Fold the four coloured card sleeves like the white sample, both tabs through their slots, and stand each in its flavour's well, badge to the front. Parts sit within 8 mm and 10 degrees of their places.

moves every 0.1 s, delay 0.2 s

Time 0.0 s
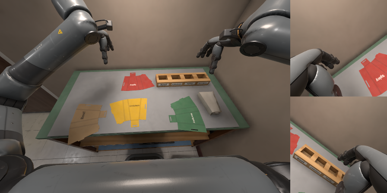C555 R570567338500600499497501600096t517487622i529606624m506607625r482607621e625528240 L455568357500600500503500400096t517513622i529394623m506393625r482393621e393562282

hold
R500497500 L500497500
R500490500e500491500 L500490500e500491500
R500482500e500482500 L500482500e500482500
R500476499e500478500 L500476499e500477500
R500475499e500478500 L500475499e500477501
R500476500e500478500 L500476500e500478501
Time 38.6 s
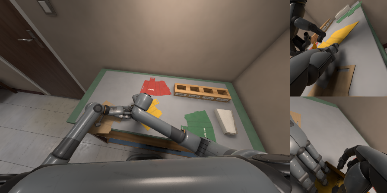C555 R489649330501600497469503595024t517516608i526570607m506543575r487540566e568619258 L462665317522597508406523475028t558397574i533358598m506347602r478357599e407613227

R502508495 Li500500498r500498495
R501504498i500498501 Li500499497
R500490502 Li500499497r500499495
R502480502498498499500 Li500501498r500500497
R512484491500491500500i499493499 Li500502501r500499497
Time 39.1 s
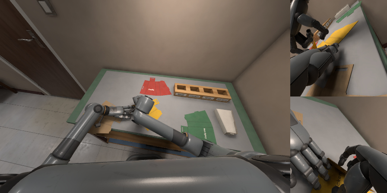C555 R490648327500600498470502595030t517516608i527580609m506543575r487540566e570620255 L462665317521597508406523475030t558397574i533356594m506345599r478356597e407613226

R526496479501484501500i500500499 Li500502503m500522519r500500502
R536505468502479501500i500502500e556489471 Lm500522520
R540507463502476501500 Lm500523520r500501504
R540510462502475501500 Li500501502
R536514466502478502500 Li500501502r500500501
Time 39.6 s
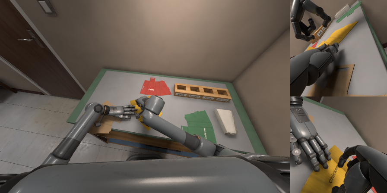C555 R499644319500600500451500587027t517516608i527576609m506544575r487540566e583617249 L462665317521597508406522475029t558397574i533357595m506346600r478355595e407613227

R525522477501485501500 Li500501502
R514529489500491501500 Li500501503m500523519
R506528497 Lm500523519
R501521501 Li500501502
R497511504 Li500502502
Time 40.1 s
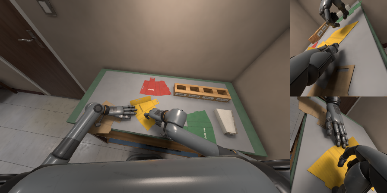C555 R514653303497600503424496565028t517516608i527577609m506544575r487540566e606604234 L462665317521597508406522475029t558397574i533357596m506347601r478355597e407613227

R496504505 Li500503503m500522519
R494504506
R493504507t500501500 Li500500499
R493504507500500500500 Li500500499
R494504507 Li500500501
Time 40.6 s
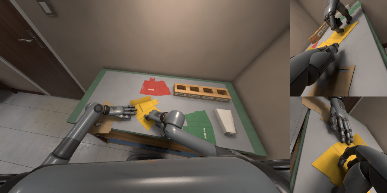C555 R513657304497600502424496565028t517515608i527577609m506543575r487540566e604606236 L462665317521597508406523475028t558397574i533358597m506347601r478355597e407613227

Li500501502
hold
Rt500503500 Li500500499
Li500500499
R497504504t500504499 Li500501501
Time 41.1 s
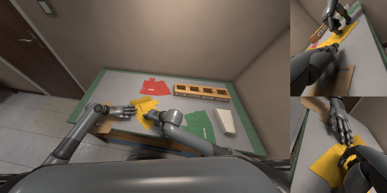C555 R512657305498600502424497565030t517514608i527577609m506544575r487540566e603607237 L462665318521597508406522474029t558397574i533357596m506347601r478355597e407613227

R499503502
R500501500
R500498500t500504499
R500495501500501500500
R499492503499502499500
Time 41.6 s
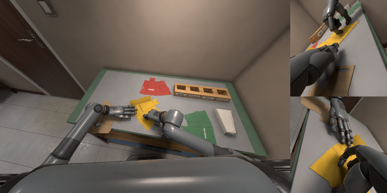C555 R513657305498600502424497565028t517515608i527577609m506544575r487540566e604606236 L462665317521597508406522475029t558397574i533357596m506347601r478355597e407613227

R498489504497502497500t501502500 Lm500523520
R496485507495503494500
R494483509493503492500
R492481512491504491500
R490480516489504489500t500502499
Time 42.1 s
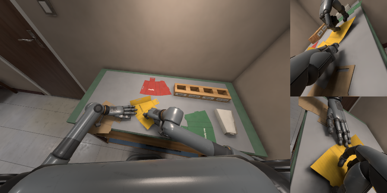C555 R513653305502600498426503567027t518516608i527577609m506543575r487540566e603607240 L462665317521597508406522475029t558397574i533357596m506347601r478355597e407613227

R487482520489504489500
R486484522489504489500 Lm500523519
R486488522489504490500
R486493522490504491500
R486496522491504491500
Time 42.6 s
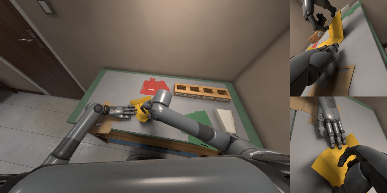C555 R508643312520596479433529569027t517516608i527577609m506544575r487540566e590610261 L462665317521597508406523475029t558397574i533357596m506347601r478355597e407613227

R489499519493504494500
R500498511501506504500
R511497502509509513500t501500500 Li500501502
R519496497514512519500
R523495496516514522500 Li500501501
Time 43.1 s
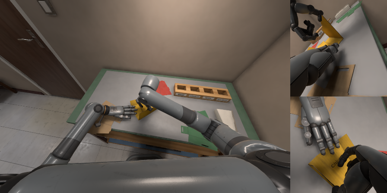C555 R504640320526590466442543570026t517517607i527577609m506544575r487540566e579609273 L463665317522597508406523475029t558397574i533357596m506347601r478355597e407613226

R525496497516516523500t499499500 Li500502501
R527499498514518523500 Li499505505
R530506500510522520500 Li500501500m500523519
R532512502504526518500 Li500500499
R533517504500529517500 Li500500498
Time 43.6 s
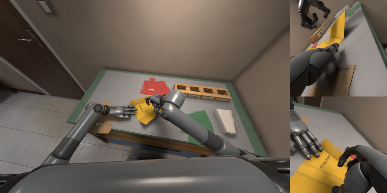C555 R514638319482598491457500590027t517516607i527577609m506544575r487540566e596612241 L462665317522597508406523475028t558397574i533358598m506348602r478355597e407613227

R530522505498528515500 Li500500498
R520529506498521510500 Li500500498m500522518
R509531509499512506500 Li500500497
R498526515499506503500
R491517519 Li500502499m500522518
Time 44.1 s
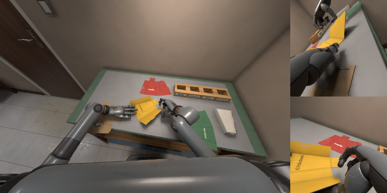C555 R528647321456589508503492600027t517516607i527577609m506544575r487540566e588614213 L462665317522597508406523475027t558397574i533358598m506348602r478355597e407613227

R488509519 Li500498496m500522518
R488503517 Li500497496
R490495515 Li500499500
R492489512 Li500499501
R494488511 Li500500502r500499499
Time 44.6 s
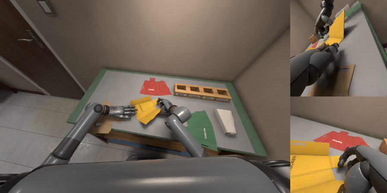C555 R524655329454588510509493599027t517516607i527577609m506544575r487540566e581618219 L462665317521597508406523475029t558397574i533357593m506347601r478355597e407613227

R494489510t501500500 Li500501503m500522519r500501500
R493490511 Lm500523520r500501500
R492492513 Lr500501500
R489495517 Li500501501
R487497520
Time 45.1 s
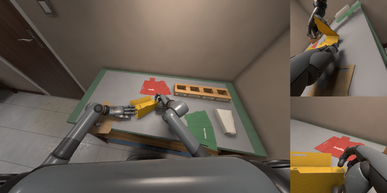C555 R521649335454588510509493599028t517516608i527577609m506544575r487540566e579620225 L462665317521597508406522475029t558397574i533356595m506347601r478356597e407613227

R488497519t501500501
R490496516
R493495513 Li500501501
R494495512500499499500
R495496511
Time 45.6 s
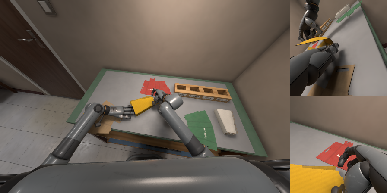C555 R515646343454588510509493599028t518516608i527577609m506544575r487540566e575622236 L462665317521597508406522475029t558397574i533357596m506347601r478356596e407613227

R496499509499497497500t500500499 Li500501501m500524520
R494503507497488491500
R492507504495479484500 Li500502502
R491509502494472479500t499500500
R491509500494468477500
